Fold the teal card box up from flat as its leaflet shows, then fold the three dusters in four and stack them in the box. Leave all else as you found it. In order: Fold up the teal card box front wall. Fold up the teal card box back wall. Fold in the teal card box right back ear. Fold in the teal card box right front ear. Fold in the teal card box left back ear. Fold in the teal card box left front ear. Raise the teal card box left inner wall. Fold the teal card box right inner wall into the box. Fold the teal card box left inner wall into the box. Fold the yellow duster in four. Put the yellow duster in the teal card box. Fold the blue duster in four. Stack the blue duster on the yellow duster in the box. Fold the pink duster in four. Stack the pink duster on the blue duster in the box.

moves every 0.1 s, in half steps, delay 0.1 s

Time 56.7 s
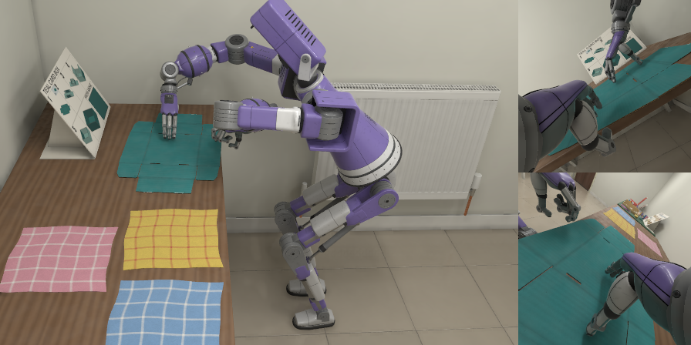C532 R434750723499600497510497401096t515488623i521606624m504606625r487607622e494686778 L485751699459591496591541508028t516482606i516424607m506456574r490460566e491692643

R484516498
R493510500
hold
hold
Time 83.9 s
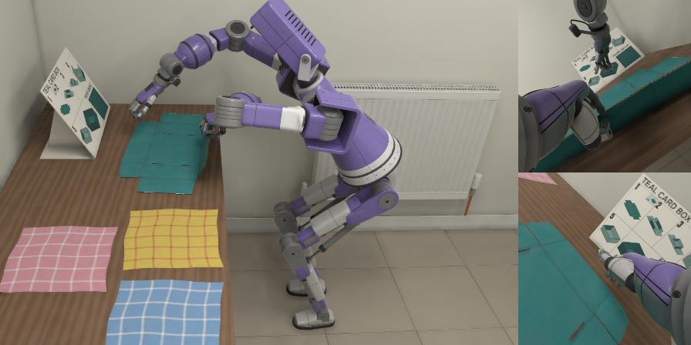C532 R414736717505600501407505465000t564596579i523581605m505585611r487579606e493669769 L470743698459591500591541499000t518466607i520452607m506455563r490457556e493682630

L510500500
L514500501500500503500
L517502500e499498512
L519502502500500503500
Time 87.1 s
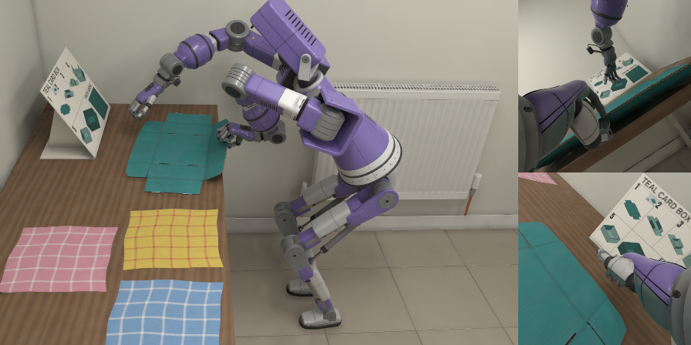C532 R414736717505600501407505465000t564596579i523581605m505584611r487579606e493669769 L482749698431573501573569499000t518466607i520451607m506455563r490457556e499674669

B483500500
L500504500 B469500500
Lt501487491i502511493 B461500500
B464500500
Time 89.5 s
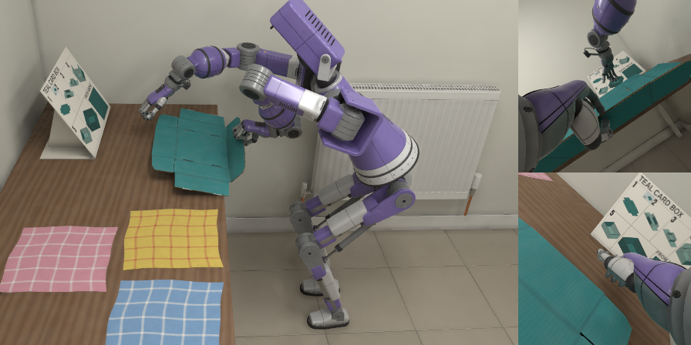C532 R424737716504600501404504473000t564596579i523581605m505584611r487579606e504690769 L498747699437578501578563499000t519465606i520451607m506455563r490457556e513671663

R501508498497504508500
R504516498496508512500
R505526496495510516500
R504532495496512515500
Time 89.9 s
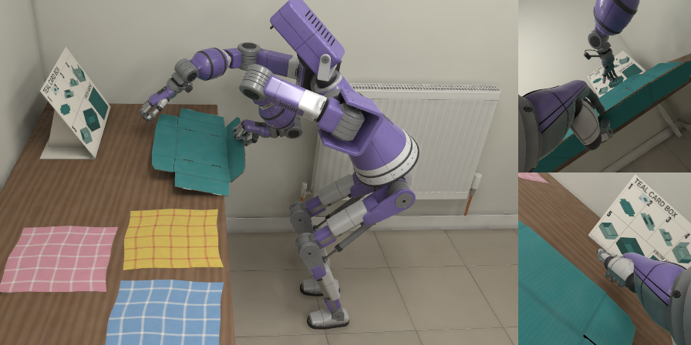C532 R424739716498600499403497477000t564596579i523581605m505584611r487579606e505690771 L498747699437577501577563499000t519465606i520451607m506455563r490457556e513672663

R505534494498510513500e506506512
R505532494498508509500e502498504
R505530494499506504500
R506530492499506502500
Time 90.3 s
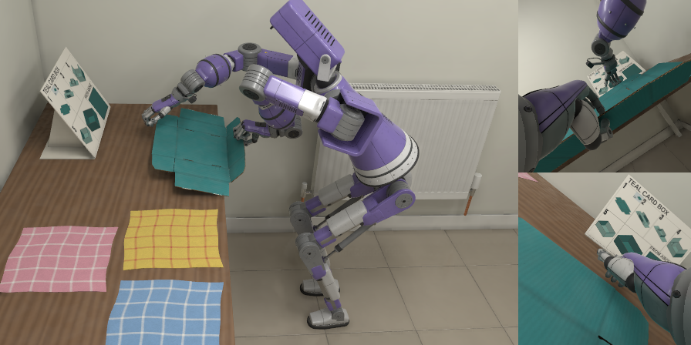C532 R425747714489599498402489484000t564596579i523581605m505584611r487579606e506692774 L498747699437577501577563499000t518465606i520451607m506455563r490457556e513672663

R509530492500506497500
R513524492500506493500
R520514493502506487500
R524506495502506484500
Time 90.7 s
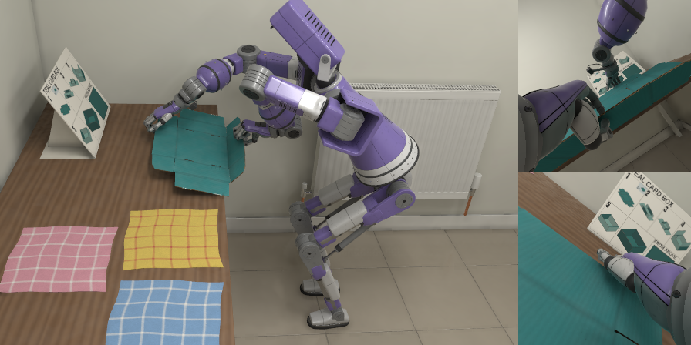C532 R428752713494600499401493488000t564596579i523581605m505584611r487579606e505693772 L498747699437578501577563499000t518465606i520451607m506455563r490457556e513672663

R521502496502504487500
R514500498
R506500499500500497500
R502500501t500500501
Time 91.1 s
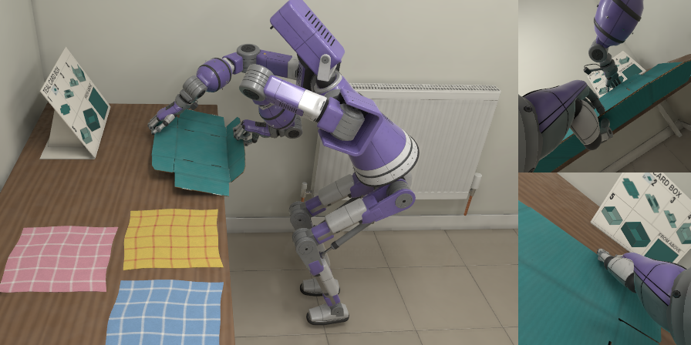C532 R431752712500600499400499490000t564596579i523581605m505584611r487579606e505692772 L498747699437577501577563499000t518465606i520451607m506455563r490457556e513672663

hold
hold
B504500500
B515500500
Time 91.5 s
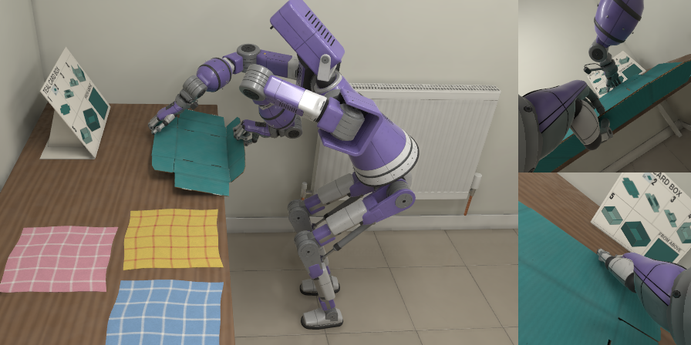C532 R431752712500600499400500490000t564596580i523581605m505584611r487579606e505692772 L498747699437577501577563499000t518465606i520451607m506455563r490457556e513672663

B531500500
B545500500
R491508498501500498500 B550500501
B545500501
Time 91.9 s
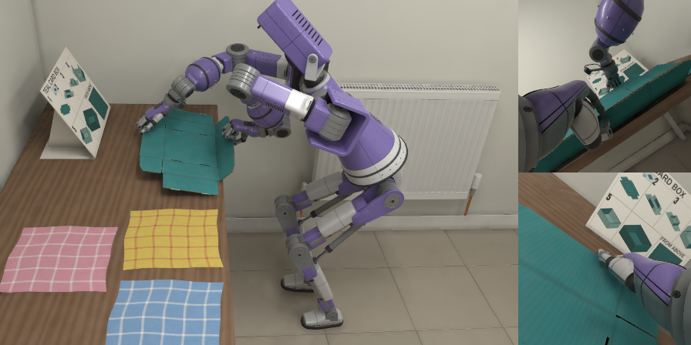C532 R414752711500600499400500490000t564596580i523581605m505584611r487579606e489692770 L481747698437578501578563499000t519465606i520451607m506455562r490457556e496671662

Ri500499500 L498504499500500500500t499489494i502512492 B532500500
Rt501499500 B515500500
hold
hold
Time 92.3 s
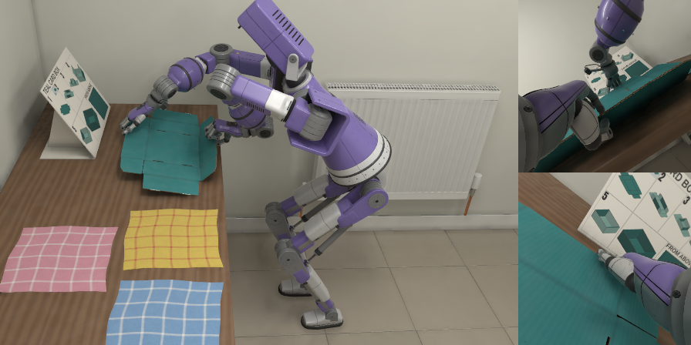C532 R405752710500600500400500490000t564596580i523581605m505584611r487579606e479692769 L472747697437577501577563499000t518465606i520450607m506455562r490457556e487671661

Rt501499500
hold
Ri500498500
Rr500499500
hold
Ri500498499
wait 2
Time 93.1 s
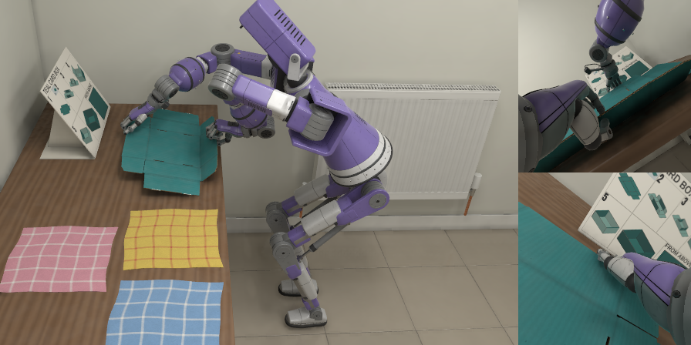C532 R406752710500600499400500490000t564595579i523580604m505584611r487578606e480692769 L473747697437577501577564500000t518465606i520450607m506455562r490457556e488672661

L494500501499498492500
L488496499499498484500e492490457
L481492498499496474500e490490430
Rt501500501 L477490498498496469500e489494412
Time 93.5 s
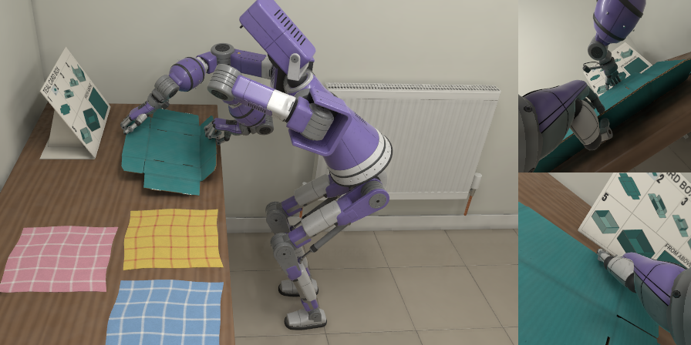C532 R406751710500600499400500490000t564595579i523580604m505584611r487578606e480692769 L472746697442581500581558500000t518465606i520451607m506455562r490457556e487670657

Ri501499500 L471488498499496464500t499490495e492496404
Ri501499501 L467490498502498464500
Rt501499500 L467494498502500464500e501500418
Rt500499500 L467498498501502466500e501514428
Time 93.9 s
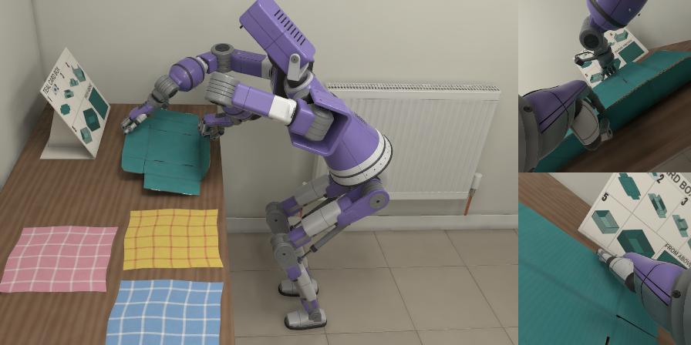C532 R406751710500600499400500490000t565596580i524581605m505584611r487578606e480692769 L467743696467594499594533503000t518465606i520451608m506455562r490457556e486669636

Ri500499500 L468502496501502466500
L468504496501500466500
L468508496501500466500
Ri499499499 L468510496501500466500
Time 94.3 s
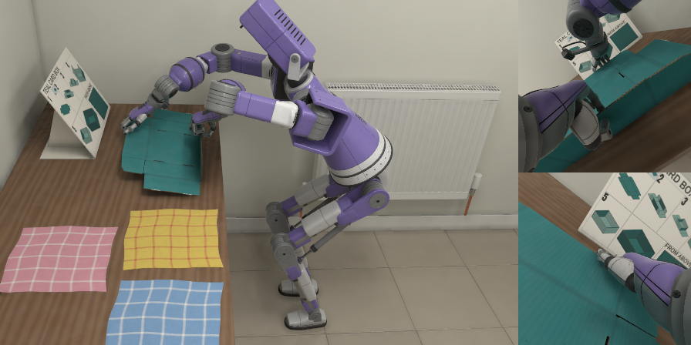C532 R406752710500600499400500490000t565595580i524581605m505584611r487578606e480692769 L462743696491600499600509502000t518465606i520451608m506454562r490457556e487670626

Rt500500501 L468514496501500466500i502512491
Rr500500501 L470516497502500467500
Ri500498500 L475516496500500473500
L483516500500500480500e496510505
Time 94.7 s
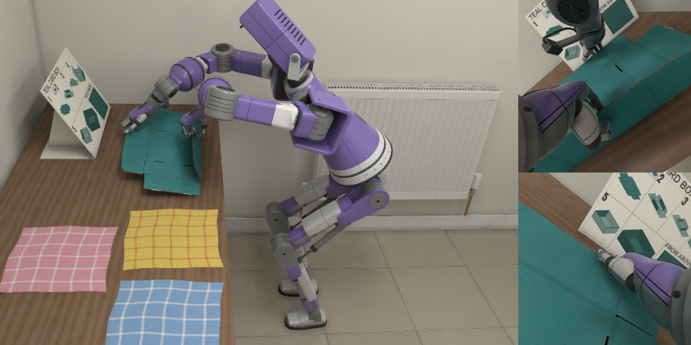C532 R406752710500600500400500490000t564596580i523581605m505584611r487579606e480692769 L458744695513599500599487502000t518465606i520451608m506454562r490457556e487672623

Rr500500499 L490512500
hold
hold
Li503513489
Rt501499500
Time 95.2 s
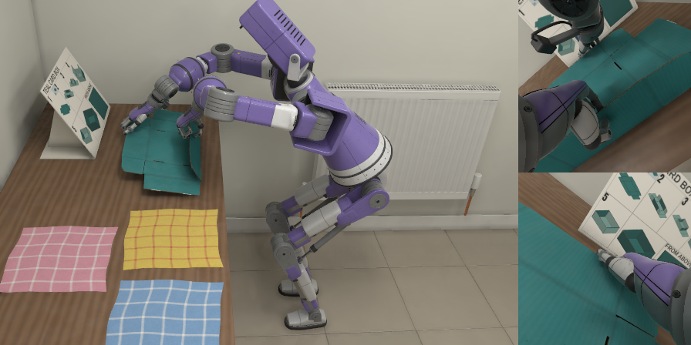C532 R406752710500600500400500490000t564596580i523581605m505584611r487579606e480692769 L456745695519598500598481503000t518465606i519451608m506454562r490457556e487673624

hold
Ri501498500
hold
Rr501499500 L500508500t500492496i503510492
L503506500499500504500t500497499i501504498
L508504499501502508500t500501500i500499500m500500501
L516504499500502513500t500502500i500499500m500500501
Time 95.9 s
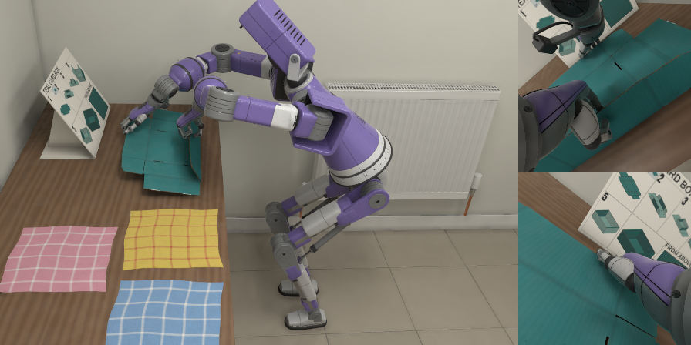C532 R406752710500600499400500490000t565595580i524580605m505584611r488578606e480692769 L457745695517599501599483502000t518466606i519450609m506454562r490457556e487673623

Rt499500500r499500500 L518502499499500514500t500503500i500499500m500499500
Ri499500500 L521500498498500516500t500503500i500498500m500500501
L520498500501500516500t500505500i499493500m500500502r500501501
L520498500500500513500t499509501i498485499m500502508r500501505
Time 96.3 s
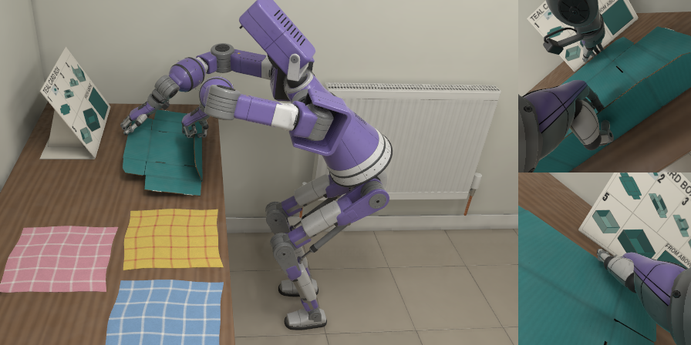C532 R406752710500600500400500490000t564595580i523579605m505584611r487578606e480692769 L460744695506600500600494502005t518470606i519447609m506454562r490457556e488671623

Ri500501499 L520498500500500513500t499514500i498482499m500502511r500501505
L519498502500500513500t497517504i497481499m500500507r500501505
L519496502500500510500t497517506i498487500m500501505r500501505e502488511
L516496502498500509500t497513506r500501504
